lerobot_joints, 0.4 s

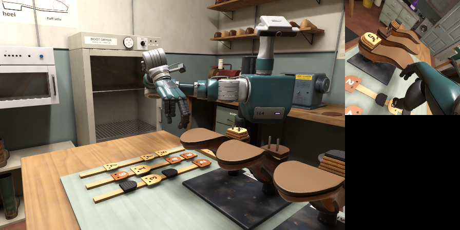R joints 91 97 -68 106 112 -78 -24, 411 -403 1021, 2 1 -100, 81 58 2, 56, tips 15 11 125, 24 82 126, 6 82 125, -10 40 66, -22 39 59. Torso joints 583. Base. Camera 1098 -396 1208, -97 -3 -23, -3 100 1
{"j1.pos": 91.4, "j2.pos": 96.9, "j3.pos": -67.9, "j4.pos": 105.7, "j5.pos": 112.2, "j6.pos": -77.8, "j7.pos": -24.4, "grip.pos": 58, "thumb_x.pos": 15.0, "thumb_y.pos": 11.3, "thumb_z.pos": 124.6, "index_x.pos": 23.9, "index_y.pos": 82.4, "index_z.pos": 125.7, "middle_x.pos": 6.4, "middle_y.pos": 82.1, "middle_z.pos": 125.2, "ring_x.pos": -9.8, "ring_y.pos": 40.0, "ring_z.pos": 65.9, "little_x.pos": -21.7, "little_y.pos": 39.2, "little_z.pos": 59.2, "t1.pos": 583.5, "forward.pos": 0.0, "left.pos": 0.0, "turn_left.pos": 0.0}

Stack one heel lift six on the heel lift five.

{"j1.pos": 88.6, "j2.pos": 96.6, "j3.pos": -73.8, "j4.pos": 88.9, "j5.pos": 115.2, "j6.pos": -76.9, "j7.pos": -43.8, "grip.pos": 58, "thumb_x.pos": 15.0, "thumb_y.pos": 11.5, "thumb_z.pos": 124.6, "index_x.pos": 23.8, "index_y.pos": 82.1, "index_z.pos": 125.7, "middle_x.pos": 6.4, "middle_y.pos": 82.3, "middle_z.pos": 125.3, "ring_x.pos": -9.9, "ring_y.pos": 39.9, "ring_z.pos": 65.9, "little_x.pos": -21.5, "little_y.pos": 38.9, "little_z.pos": 58.4, "t1.pos": 581.8, "forward.pos": -0.1, "left.pos": -0.1, "turn_left.pos": 0.0}
